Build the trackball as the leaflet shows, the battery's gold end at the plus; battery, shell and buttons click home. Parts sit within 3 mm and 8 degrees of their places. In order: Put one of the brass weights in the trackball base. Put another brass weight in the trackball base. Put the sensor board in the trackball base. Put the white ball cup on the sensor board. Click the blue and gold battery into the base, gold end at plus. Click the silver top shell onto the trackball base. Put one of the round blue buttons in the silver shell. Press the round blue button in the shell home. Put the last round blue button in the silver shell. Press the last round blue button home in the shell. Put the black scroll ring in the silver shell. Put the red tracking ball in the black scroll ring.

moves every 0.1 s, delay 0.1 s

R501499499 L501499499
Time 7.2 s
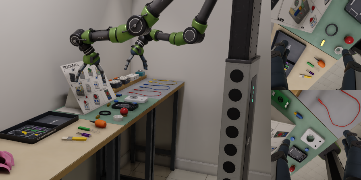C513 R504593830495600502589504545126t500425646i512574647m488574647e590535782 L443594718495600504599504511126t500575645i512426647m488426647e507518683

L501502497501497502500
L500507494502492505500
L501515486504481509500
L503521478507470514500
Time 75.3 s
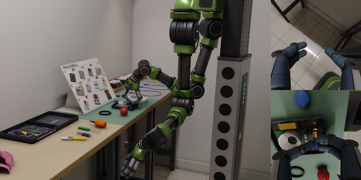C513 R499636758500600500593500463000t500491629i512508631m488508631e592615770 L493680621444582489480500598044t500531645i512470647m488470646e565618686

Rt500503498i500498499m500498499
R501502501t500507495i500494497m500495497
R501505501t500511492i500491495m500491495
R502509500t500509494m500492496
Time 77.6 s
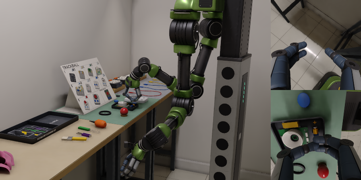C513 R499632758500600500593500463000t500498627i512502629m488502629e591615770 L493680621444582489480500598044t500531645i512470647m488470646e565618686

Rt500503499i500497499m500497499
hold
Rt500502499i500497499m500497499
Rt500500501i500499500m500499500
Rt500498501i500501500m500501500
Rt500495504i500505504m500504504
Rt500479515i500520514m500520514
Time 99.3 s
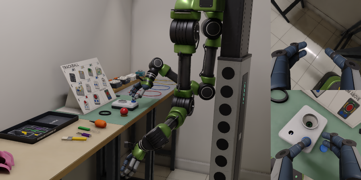C513 R501628769434574510479468592027t500478644i512523646m488524647e612618775 L493680621444582489480500598044t500531645i512470647m488470646e565617686

hold
R501513504t500495502
hold
Rt500492503
Rt500491503
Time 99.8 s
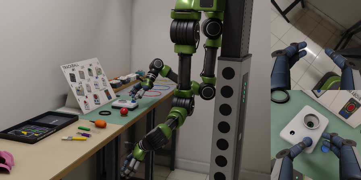C513 R501628768434574510479469593025t500480643i512523646m488524647e612618775 L493680620444582489480500598044t500531645i512470647m488470646e565617686

Rt500490504
R501511505t500489504
R501505504
R501498505501499498500t500485504i500503500m500502499
R502491510499496499500t500484503
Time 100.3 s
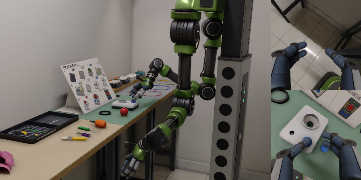C513 R501628769434575510479469593028t500478645i512523646m488524647e612618776 L493680621444582489480500598044t500531645i512470647m488470646e565618686

R504487516496491501500t500485503m500502500
R506493523492484503500
R507503529490480505500t500499500
R507514527490481505500t500507498
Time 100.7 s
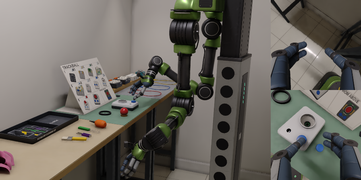C513 R502626775433574495466475591044t500464648i512525646m488526647e609618776 L493680621444582489480500598044t500531645i512470647m488470646e565618686

R505519521492486504500t500509498
R503518512
R502515506498496501500
hold
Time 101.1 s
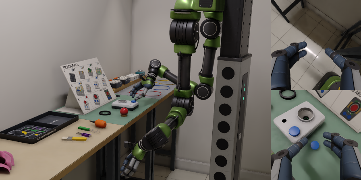C513 R503632780432571481455480587036t500472646i512526646m488526647e609618777 L493680621444582489480500598044t500531645i512470647m488470646e565618686

hold
hold
hold
hold
R502505500
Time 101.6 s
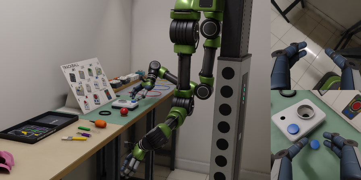C513 R503633780432571481455480587036t500473646i512526646m488526647e609618777 L493680621444582489480500598044t500531645i512470647m488470646e565618686

R502509499
R502514499500501500500
R502515500
R502513500
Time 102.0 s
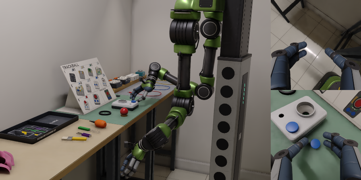C513 R503636780432571481455480587036t500473646i512526646m488526647e610618777 L493680621444582489480500598044t500531645i512470647m488470646e565618686

R501509500t500505500i500496500m500495500
R501506500t500506500i500495500
Rt500506500m500495500
Rt500504500i500495500m500495500
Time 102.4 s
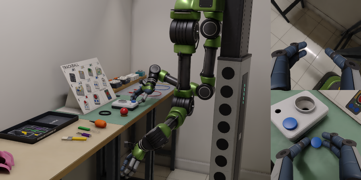C513 R503639780432571482456480587027t500477646i512522646m488522647e612618776 L493680621444582489480500598044t500531645i512470647m488470646e565618686

Rt500509497i500494498m500494498
Rt500516494i500489497m500488496
Rt500509496i500495498m500492497
R501500500t500505499i500499500
